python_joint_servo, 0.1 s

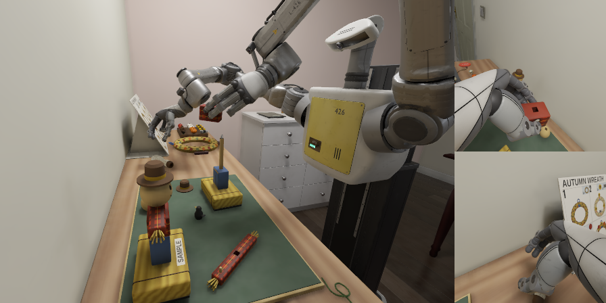R joints 92 82 -85 112 -120 66 -59, 656 -306 938, 39 33 -86, 65 -76 0, 50, tips 13 18 134, 26 84 136, 7 83 136, -11 43 71. L joints 149 40 -112 122 -98 75 6, 524 21 1083, 67 -36 -64, -47 -88 0, 30, tips 15 -26 134, 25 -72 135, 7 -72 135, -11 -46 60. Torso joints 565. Base. Camera 665 553 1156, -31 -90 -31, -95 31 3
right.servo_j([1.612, 1.428, -1.487, 1.951, -2.099, 1.148, -1.036])
right.gripper.move(0.050)
right.move_thumb(0.013, 0.018, 0.134)
right.move_index(0.026, 0.084, 0.136)
right.move_middle(0.007, 0.083, 0.136)
right.move_ring(-0.011, 0.043, 0.071)
left.servo_j([2.604, 0.702, -1.956, 2.127, -1.703, 1.312, 0.105])
left.gripper.move(0.030)
left.move_thumb(0.015, -0.026, 0.134)
left.move_index(0.025, -0.072, 0.135)
left.move_middle(0.007, -0.072, 0.135)
left.move_ring(-0.011, -0.046, 0.060)
torso.move(0.565)
base.move(0.000, 0.000, 0.000)

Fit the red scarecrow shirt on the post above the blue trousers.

right.servo_j([1.612, 1.427, -1.487, 1.951, -2.101, 1.148, -1.035])
right.move_ring(-0.010, 0.043, 0.072)
left.servo_j([2.596, 0.779, -1.944, 2.193, -1.795, 1.211, 0.036])
left.gripper.move(0.016)
left.move_thumb(0.015, -0.044, 0.129)
left.move_index(0.024, -0.065, 0.133)
left.move_middle(0.007, -0.062, 0.132)
left.move_ring(-0.011, -0.046, 0.061)
